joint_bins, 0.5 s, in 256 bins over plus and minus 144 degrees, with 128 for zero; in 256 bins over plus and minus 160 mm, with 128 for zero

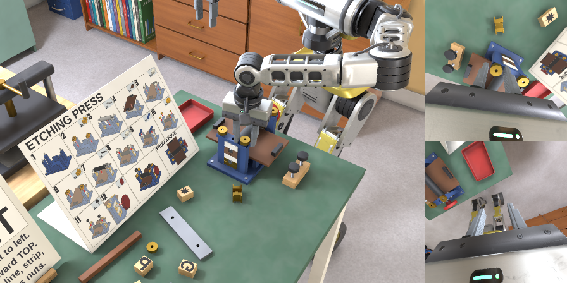R joints 131 49 -102 118 -57 95 -112, 335 -175 1122, 0 1 -100, -1 -100 -1, 48. L joints 104 33 -107 91 -78 81 -96, 481 145 970, 0 0 -100, 47 -88 0, 33. Torso joints 407. Base. Camera 1111 743 1761, -48 -55 -68, -75 66 0

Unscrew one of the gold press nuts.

128 128 128 128 128 128 128 112 129 128 126 128 129 127 160 0 128 128 128 128
